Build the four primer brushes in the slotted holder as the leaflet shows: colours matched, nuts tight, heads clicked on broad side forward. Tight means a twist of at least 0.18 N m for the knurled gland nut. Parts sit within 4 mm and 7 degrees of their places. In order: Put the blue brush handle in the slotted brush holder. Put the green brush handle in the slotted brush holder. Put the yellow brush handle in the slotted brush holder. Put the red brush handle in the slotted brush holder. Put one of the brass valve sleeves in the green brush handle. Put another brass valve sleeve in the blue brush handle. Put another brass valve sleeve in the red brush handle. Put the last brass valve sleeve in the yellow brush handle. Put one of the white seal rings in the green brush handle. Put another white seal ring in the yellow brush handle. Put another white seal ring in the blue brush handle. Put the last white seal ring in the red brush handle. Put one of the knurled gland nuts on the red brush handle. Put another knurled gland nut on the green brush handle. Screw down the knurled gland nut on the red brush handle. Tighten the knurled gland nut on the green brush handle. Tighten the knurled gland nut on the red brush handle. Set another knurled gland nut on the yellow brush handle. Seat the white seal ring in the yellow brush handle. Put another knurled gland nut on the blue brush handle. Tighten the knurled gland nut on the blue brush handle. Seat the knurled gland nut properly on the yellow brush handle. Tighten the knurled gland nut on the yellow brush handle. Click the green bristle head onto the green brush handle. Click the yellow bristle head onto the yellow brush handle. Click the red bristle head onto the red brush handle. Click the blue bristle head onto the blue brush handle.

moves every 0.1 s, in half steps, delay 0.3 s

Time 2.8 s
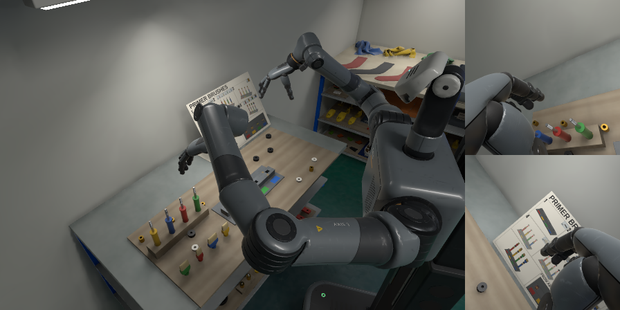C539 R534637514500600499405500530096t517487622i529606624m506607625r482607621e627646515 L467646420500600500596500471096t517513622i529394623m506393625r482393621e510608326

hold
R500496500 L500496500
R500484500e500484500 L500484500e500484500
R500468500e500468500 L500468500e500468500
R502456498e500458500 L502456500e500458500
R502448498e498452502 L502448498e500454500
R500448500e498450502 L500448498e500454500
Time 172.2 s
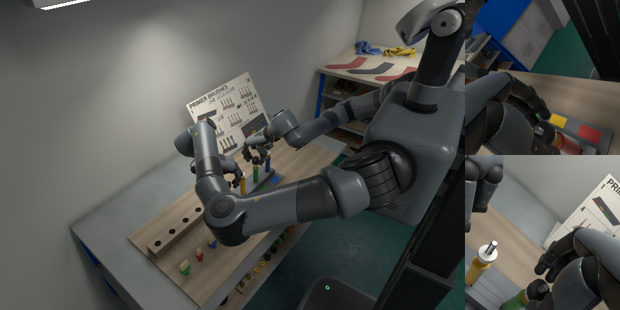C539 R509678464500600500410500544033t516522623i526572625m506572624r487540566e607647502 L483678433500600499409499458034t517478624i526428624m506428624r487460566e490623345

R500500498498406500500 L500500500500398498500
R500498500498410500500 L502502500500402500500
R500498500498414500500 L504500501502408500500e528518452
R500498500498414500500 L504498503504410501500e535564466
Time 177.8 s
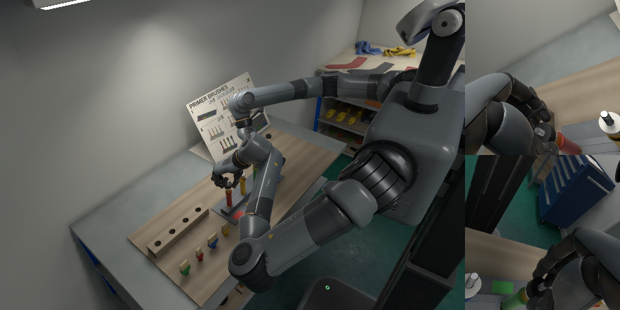C539 R510678463500600500537500407022t516526624i525564626m506564625r487540567e582623503 L483678433500600500595500470024t517474623i525432624m506435625r487460567e502643336

R500500500500508500500t502515496i499492498m500495497r500500499 L500500500500508500500t500502500i500503501
R500500500500522500500t503529491i499486496m500490494r500500497 L498500500500522500500i500503500
R502500500500544500500t503530490i499486496m500490494 L500500500500546500500i500504500m500499500
R500500500500564500500i499485495m500489494r500500497e553502531 L500500498500568500500i499506500m500499501e497452444
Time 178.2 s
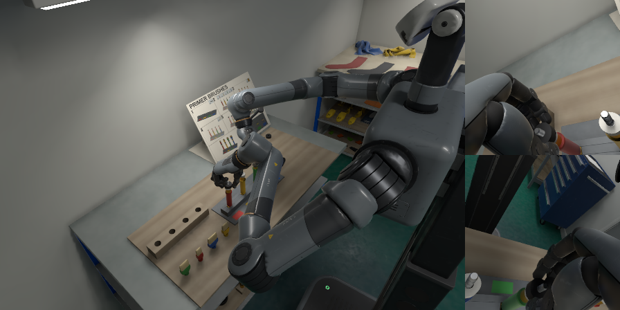C539 R510678463500600500535500406020t516525624i525563625m506559625r487540566e583623503 L483678433500600500595500467024t517476623i525436624m506434624r487460567e502643335

R500500500500574500500t505529490i499484495m500488494r500500497 L500498498502578500500
R500500500500578502500t506532488i499482494m500486493r500500497 L500498498502582498500t501488498i500504499m500504499r500500499
R500500500500578502500t507535485i498481492m500484492r500500497 L500500498502582498500t502474492i499510495m500512495r500500497
R500500500500578502500t507536485r500500497 L498498500502582500500t504464485i499515492m500517492
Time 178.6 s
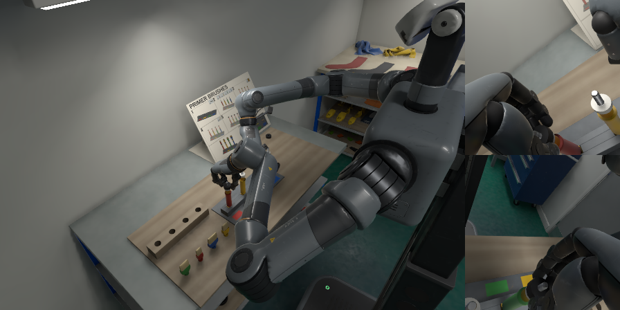C539 R509678464501600500493500400017t515527623i525562625m506560624r487540563e593624509 L483678433499600499571500429022t517476623i525441625m506433625r487460567e501634325

R500500500500578502500 L496498499502582500500t503468487m500517493r500500497
R500500498500578502500r500501498 L495498497500582500500t501473489i499512495m500519492r500500497
R500500498500576502500 L496498497500582500500t499478491i500505499m500521491r500500497
R500500498500576502500 L496498499500580498500t497479491m500523490r500500497
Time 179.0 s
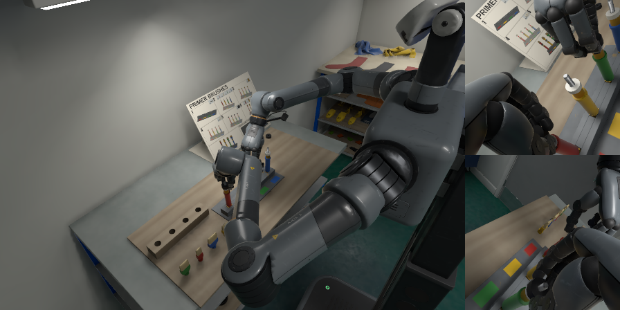C539 R509678464501600500439501421017t513528623i525562625m506560624r487540559e606624514 L483678433500600500517500401003t520463621i524451620m506434624r487460564e499623321

R498498500500566502500t511536485r500501499 L496496501502568498500t497478490m500523489r500500497
R498498500500552502500 L495496503502554498500t500474487i499507497m500519492
R498498500500544502500t514536485m500482491r500501499 L492496500500544500500i499510496m500515494r500499497
R498498500500542500500 L492496500500542500500t501475487i499512495m500514494
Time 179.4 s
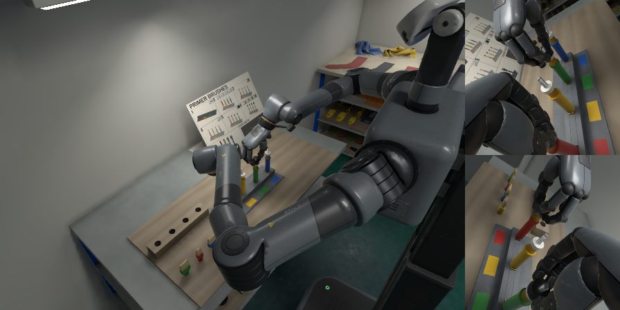C539 R510678464500600500407500463016t510528623i525561624m506561625r487541558e612628514 L484678433500600500461500408000t520459621i524451621m506440623r487460560e495620327

R498498498500544500500 L492498500500542500500m500514494
R498498500502544500500 L491498502500542502500t500475487i499515493r500499499
R500498500502544500500t516536485r500501499e486520487 L491498502500542502500m500513493
R498498500500542500500 L491498502500540502500i499517493m500513493r500499499
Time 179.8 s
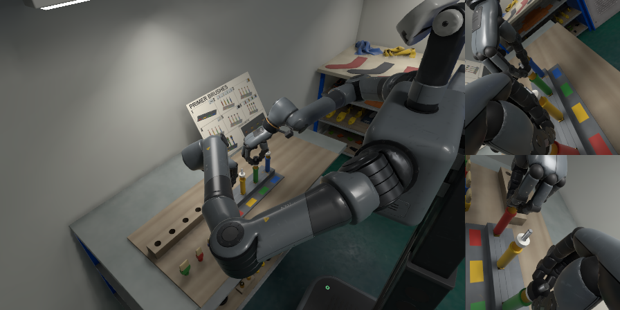C539 R509678464500600499401500490017t510528623i525561624m506561625r487542557e613633512 L484678433501600500436501423000t522458620i524448623m506444623r487459558e494622332

R498498498500528500500 L491498504502526502500t499475487
Rt517536484i498480492 L489498506
L489498504500502500500i498520491m500512494
Lt500476487m500512494
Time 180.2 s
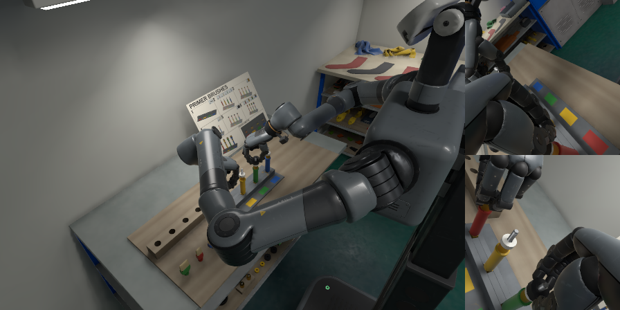C539 R510678464499600499402499520016t510529623i525562624m506560624r486543556e610638509 L484678432500600500416500446000t523455620i524446625m506446622r486458556e492623340

Rt518535485 Lt500476487m500512494
Lt500475487i498520491
R500498498
Rt518536484e499526485 Lm500512494
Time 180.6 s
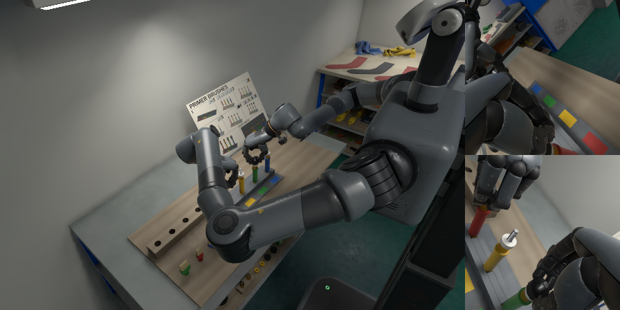C539 R509678464499600500402499520016t511529623i525563625m506560624r486543556e610638509 L484678433501600500415501447000t522455620i524446625m506448622r486457556e492623341

Re504556468 Li498521491
Re505568454 Lt500475486
Rt517536484i498477491m500486493e504568448 Li498522490m500512493
Re501566443 Lt501474486m500512493
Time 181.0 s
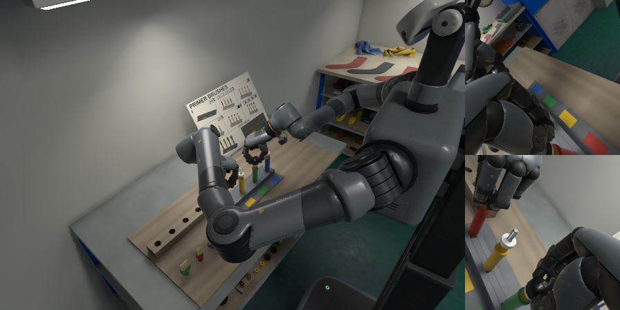C539 R509678464499600500402499520016t513529623i525563625m506559624r486543556e611640508 L484678433501600500415501447000t521455621i524446625m506448622r486457556e492624341

Re499550453 Li498522490
hold
Li498523490m500513493
hold
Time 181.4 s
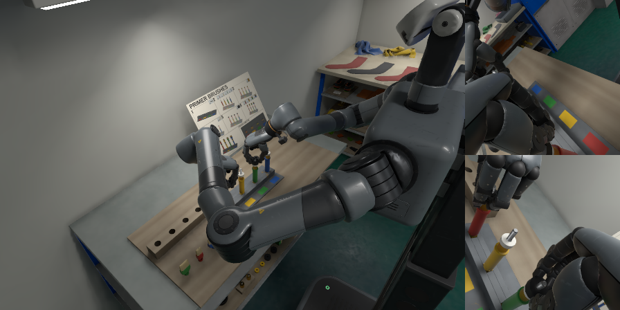C539 R509678464499600499402499520016t514528623i525564625m506558624r486543556e613656496 L484678433501600500415501447000t521455621i524446626m506449622r486457556e492624341

R498498498500504498500
Rt514532488i498479492m500488494 Lt501474486
R499496496t507516496i499490497m500494497 Lt501473485i498524489
R501494496t500499500i500501500m500501500
hold
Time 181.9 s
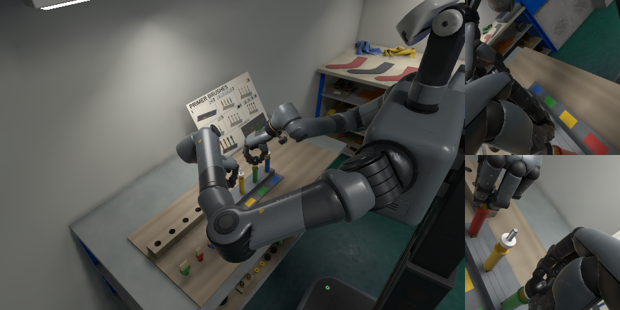C539 R509678464499600500402500521016t515528623i525564625m506558624r486543556e612657495 L484678433501600500415501447000t521455621i524446626m506450622r486457556e492624341

Rt501499500i500502500m500501500
Rt501499500i500501500m500502500
Rt501496500i500503500m500504500
R498486502t502492499i501508499m500511500r500498504
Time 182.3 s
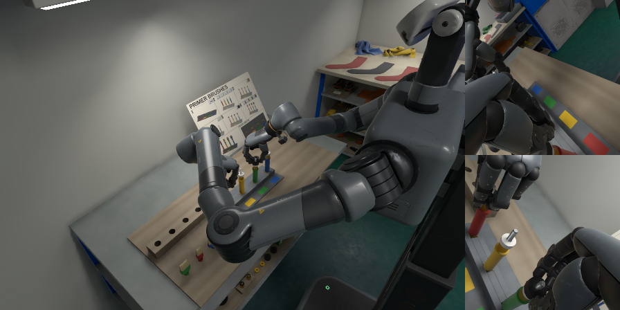C539 R510677464500600500402500521020t514526624i525566626m506559624r486543556e612657495 L484678433501600500415501447000t520454621i524446626m506450623r486457556e492624341

R501466506t502495500i501506499m500511500r500497506
R515462527t501498500i500503499r500498507
R533468551r500499506
R547478572500502500500i500499500r500500505 L489500502500498502500
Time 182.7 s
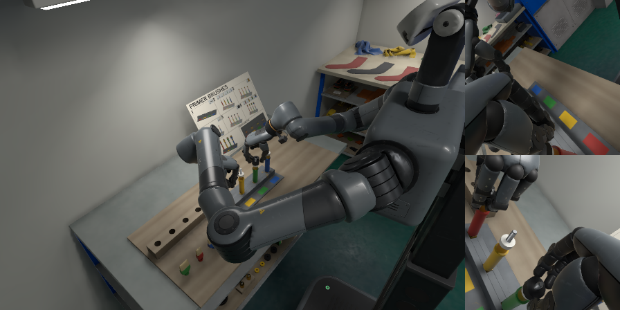C539 R510675464500600500402500522031t516521623i526571625m506566624r487542558e611656496 L484678433501600500415501447000t520454621i524446626m506450622r486457556e492624341

R553484582
R557490583
R557494583500502498500t501501500
R559496583
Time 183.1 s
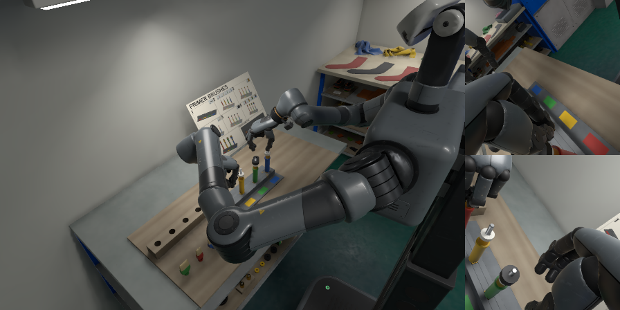C539 R518668476499600500403499523035t516521623i526573625m506572624r487540565e624653500 L484678433501600500415501447000t520454621i524446626m506450622r486457556e492624341

R559498583
R559502583500502498500
R561504581
R564508580500502498500
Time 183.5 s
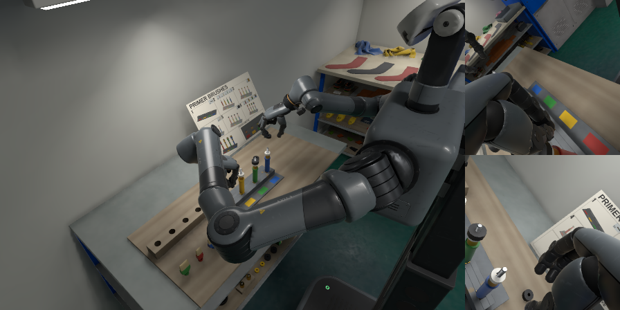C539 R532667494499600500403499524034t517521624i526572625m506572624r487540566e642648502 L484678433501600500415501447000t520454621i524446626m506450622r486457556e492624341

R564510578
R565512576500502498500
R567514574
R569518573500502500500
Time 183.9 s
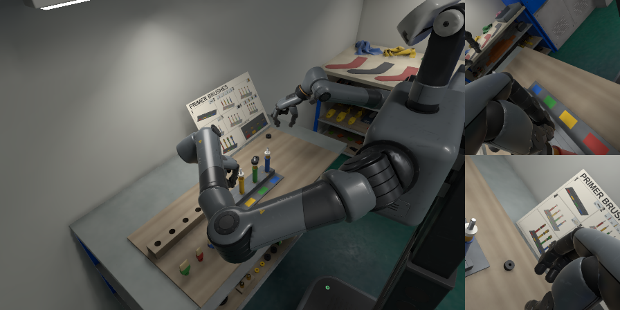C539 R546667512500600500403500525034t517521624i526572625m506572624r487540566e658643499 L484678433501600500415501447000t520454621i524446626m506450622r486457556e492624341

R568520570
R559518561500502498500
R546516548
R527510528 L490500498
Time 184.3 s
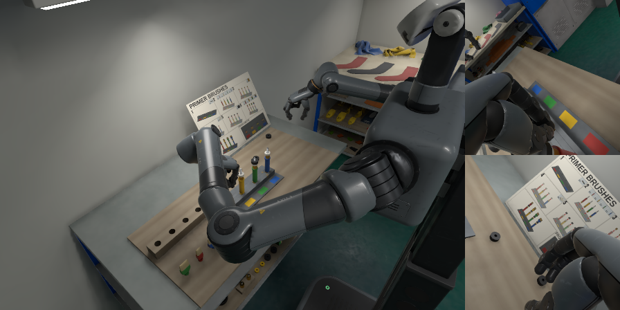C539 R562671528499600499403499526034t517521624i526572625m506572624r487540566e669640493 L484678433501600500415501447000t520454621i524446626m506450622r486457556e492624341

hold
hold
hold
R498500500
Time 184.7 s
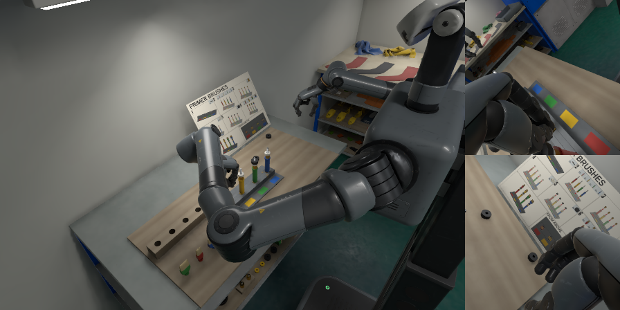C539 R571673537500600500404500527034t517521624i526572625m506572624r487540566e672639491 L484678433500600500416500447000t519453621i524446626m506452622r486457556e491624341

R498500500 L492496498
L492482498
L490468498
L493464496
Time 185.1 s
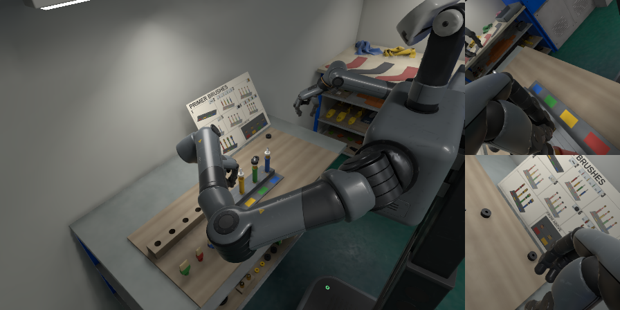C539 R571673537500600500404500527034t517521624i526572625m506572624r487540566e672639491 L484678433500600500416500446000t518453621i524446626m506452622r486457556e491624341

L497468495t503476486i498522490m500509494
L500484498500496500500t501491495i499509496m500495501r500501503
L502496500500490500500t499515502i501489500m500478504r500502508
L500500500500486500500t499530503i502477499m500473504r500501507
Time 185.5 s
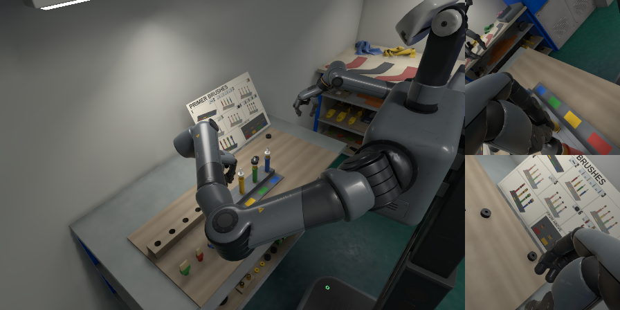C539 R570673537500600500404500527034t517521624i526572625m506572624r487540566e672639491 L482671433500600500416500446000t518454621i524446626m506455620r486457556e491621341

L500500500500484500500t498530503i502479500m500472504r500501506e500490488
L500502500500482500500t499520501i502484499r500500504
L500502500500482500500
L502502500500480500500r500500502
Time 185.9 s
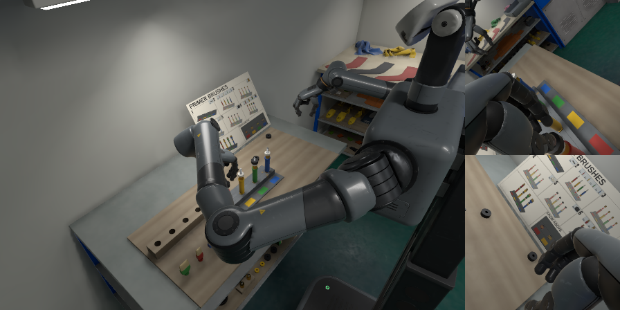C539 R570673537500600500404500527034t517521624i526572625m506572624r487540566e672639491 L483671433500600500421500438031t517477624i526429625m506430624r487459564e491620338

L500500500500480500500m500499500
L500502500500480500500
L500502500500480498500
L500502498500484500500
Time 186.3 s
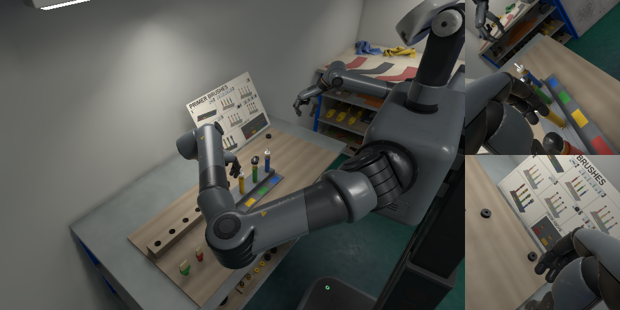C539 R570673537500600500404500527034t517521624i526572625m506572624r487540566e672639491 L483671433500600500431500427045t517484623i526422625m506422625r487459567e492619335

L500500498500486500500
L502500500500488500500
L500504500500492500500
L500518500500496500500
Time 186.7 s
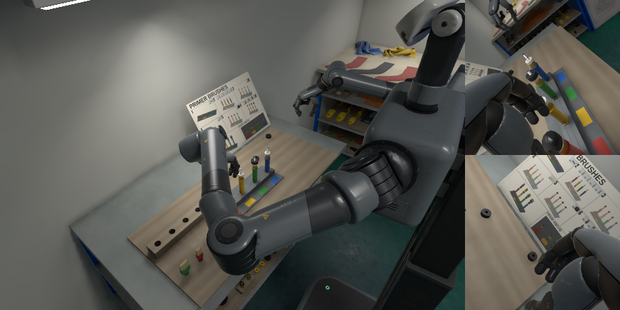C539 R570673537500600500404500527034t517521624i526572625m506572624r487540566e672639491 L483671433500600500441500419046t517484623i526422625m506422625r487460567e493619332

L500528500
L500532500
L500528500
hold
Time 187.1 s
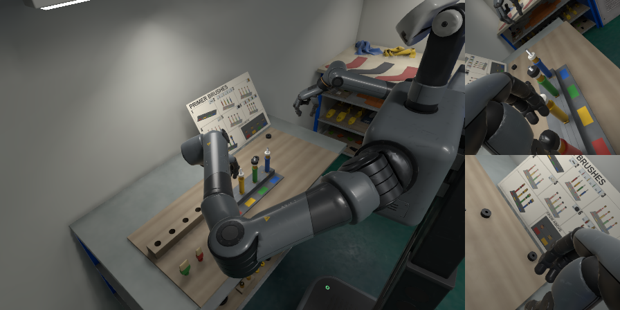C539 R571673537500600500404500527034t517521624i526572625m506572624r487540566e672639491 L483674433500600500444500417046t517484623i526422625m506422625r487460567e493619331

L500504500
Lt500499500i500501500m500501500
Lt500495500i500505500m500505500
hold
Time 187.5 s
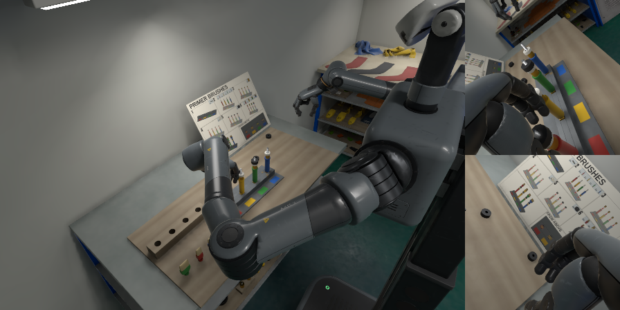C539 R570673537500600500404500527034t517521624i526572625m506572624r487540566e672639491 L483678433500600500444500417046t517484623i526422625m506422625r487460567e494621331

Lt500498500i500502500m500502500
Lt501490499i500504500m500504499r500500499
Lt500498500i500501500m500501500r500501500
Lt501493499i500504500m500505499r500500499
Lt500503500i500499500m500500501r500500501
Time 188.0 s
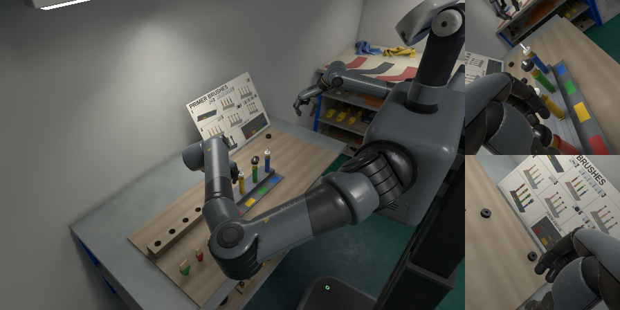C539 R570673537500600500404500527034t517521624i526572625m506572624r487540566e672639491 L483678433500600500444500417036t517479623i526427625m506427625r487459567e494621331

hold
Li500499500m500498500
hold
hold
L496498501m500501500
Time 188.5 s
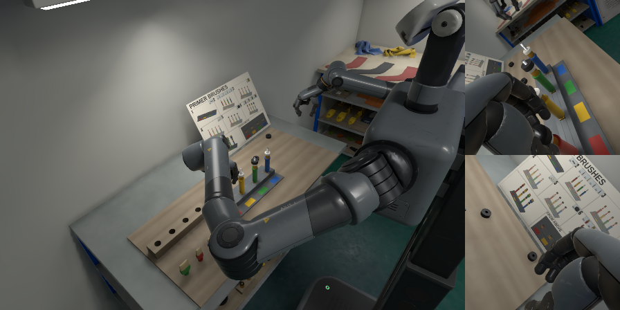C539 R570673537500600500404500527034t517521624i526572625m506572624r487540566e672639491 L483678433500600500444500417033t517478623i526428625m506429625r487460567e494621331

L493496505t500496500i500505500m500504500r500500499
hold
L498498502m500505500
Lt500497500i500505500m500504500
Li500505500m500504500
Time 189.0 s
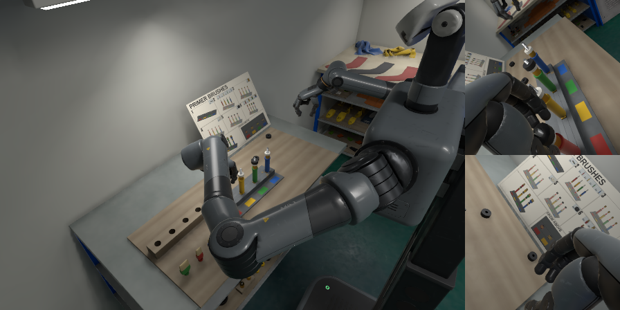C539 R570673537500600500404500527034t517521624i526572625m506572624r487540566e672639491 L482678434500600500444500417028t517476623i525431625m506431624r487460567e494621332

Lt500497500m500505500
Lt500502500i500500499
Lt499500500i500501500m500499500
Lt501486497i499507498m500505498r500500499
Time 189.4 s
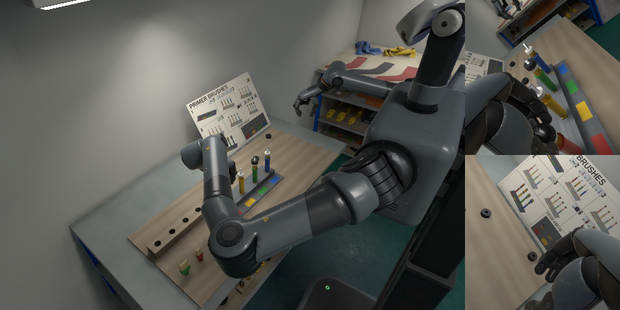C539 R571673537500600500404500527034t517521624i526572625m506572624r487540566e672639491 L481678434500600500444500417023t517475623i525435625m506435624r487460566e494621332

L500500498500510500500t502474493i499512497m500509496r500500497
L500500498500518500500t502478494
L500500500500522500500t503477492i499513495m500511495r500500497
L500500500500524500500r500500497
L500500500500532500500
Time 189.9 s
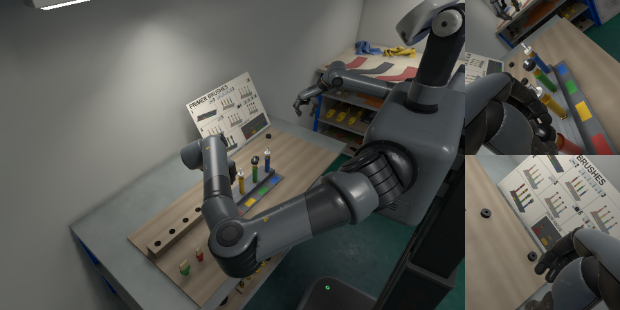C539 R571673537500600500404500527034t517521624i526572625m506572624r487540566e672639491 L482678434500600500442500419019t517472623i525436624m506437624r487460565e493622333

L502500500500538500500i499514496r500500497
L502500500500540500500e491498537
L502500498500542500500t501476492r500500497
L502500498500542500500t500476491i499515494m500511495
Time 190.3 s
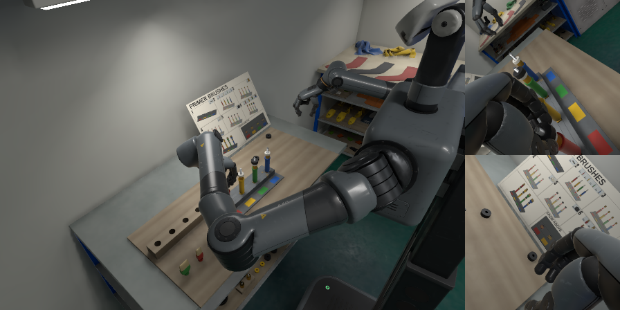C539 R570673537500600500404500527034t517521624i526572625m506572624r487540566e672639491 L482678433500600500425500434018t518471623i525436624m506437624r487460561e492623339

L502500498500542500500t500475491r500499498
L502500498500542500500t501472489i499517494m500513494
L502500498500538500500t501469487i499518493m500514493r500499499
L502498500500524500500r500499499
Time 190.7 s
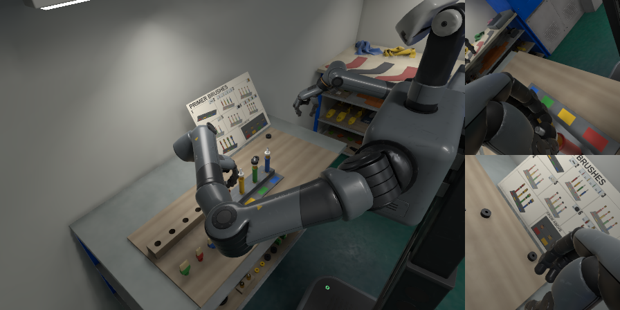C539 R570673537500600500404500527034t517521624i526572625m506572624r487540566e672639491 L482678433500600501408501461018t519471623i525437624m506437624r487460558e490623347

Lr500499499
Lr500499499
hold
hold
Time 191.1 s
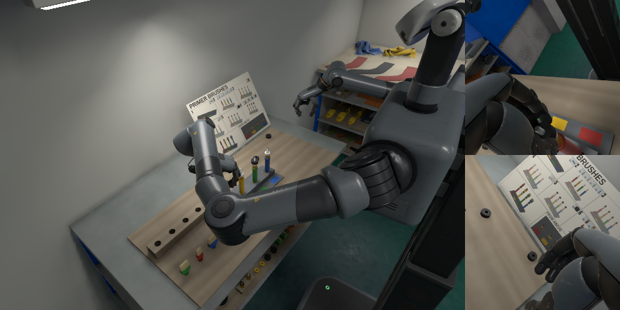C539 R570673537500600500404500527034t517521624i526572625m506572624r487540566e672639491 L482678433501600500402501482017t519471623i525437624m506438624r487458557e490624352

L502500498500518500500
L502500498500538500500
L504498501500544500500
L504498499500544500500t499470487m500514494
L504500499500544500500e497484534
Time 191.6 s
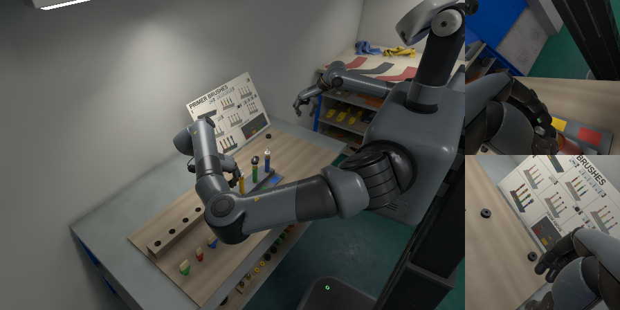C539 R570673537500600500404500527034t517521624i526572625m506572624r487540566e672639491 L482678433500600500400500490017t519471623i525437624m506438624r486457556e490624355

L505500497500542500500e494472531
L505498497498528500500
hold
hold
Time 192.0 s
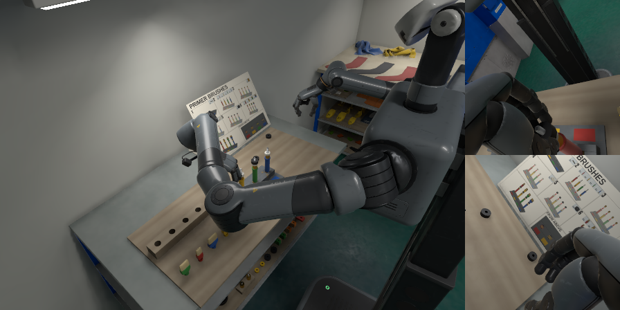C539 R570673537500600500404500527034t517521624i526572625m506572624r487540566e672639491 L482678433500600501402500522017t520471623i525437624m506438624r486457556e489621362

hold
Lt498477491i499514495m500509495
L504496499t499492498i500505499m500503499
Lt500501500i500499500m500499500
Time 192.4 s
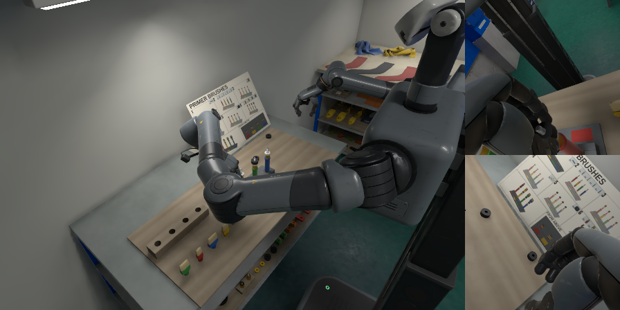C539 R570673537500600500404500527034t517521624i526572625m506572624r487540566e672639491 L482678433500600500404501530017t520471623i525437624m506439624r486457556e489620363

L502496498t500501500
Lt499501500i500498500m500498500
Lt499501500i500498500m500498500
Lt499504500i501494500m500493500r500501502
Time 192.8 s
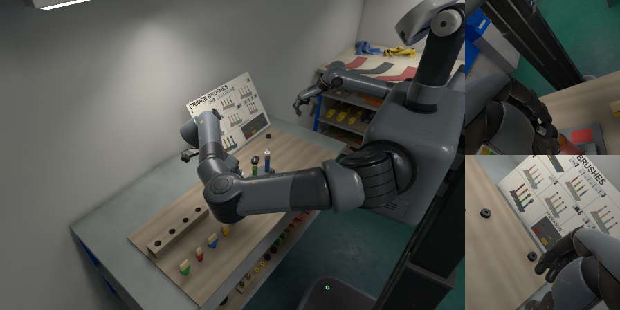C539 R570673537500600500404500527034t517521624i526572625m506572624r487540566e672639491 L483678433500600500405501530019t521473623i525436625m506438624r486457556e489620363

L500500500500494500500t498502500i500497500m500494500r500501504
L500500500500464500500t497504500i500495500m500493500r500501505
L500500500500432500500t498502500r500501505e499498445
L498500498502418500500r500501505
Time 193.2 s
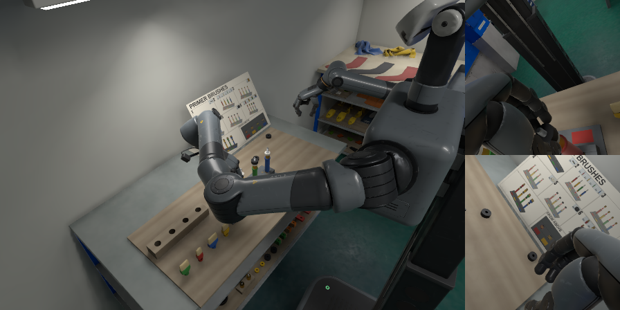C539 R570673537500600500404500527034t517521624i526572625m506572624r487540566e672639491 L483677433501600500405501530027t520476623i525432625m506433624r487458557e489620363

L498500498502414500500r500501505
L498500500500414500500t499500500
L500500502500414500500t499501500i500499500m500499500e509486424
L500500502500414500500r500500501
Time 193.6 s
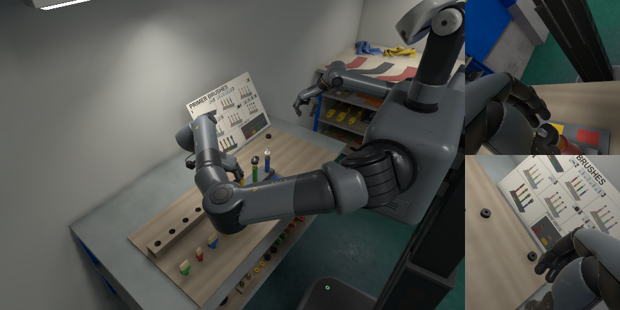C539 R570673537500600500404500527034t517521624i526572625m506572624r487540566e672639491 L482678433500600500402500481034t517479623i526428625m506428624r487459564e489620349

L500500500502418498500
L500498500502450498500
L500498500502482498500
hold
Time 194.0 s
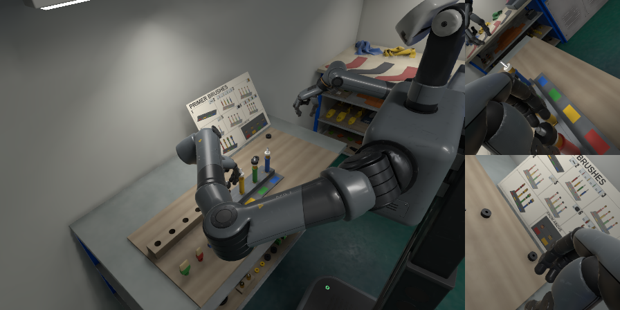C539 R570673537500600500404500527034t517521624i526572625m506572624r487540566e672639491 L482678433500600499433499426035t517479623i526427625m506427624r487460566e492617334

hold
L498500502t500498500i500503500m500502500
L498500502t500495500i500505500m500504500
L498500500
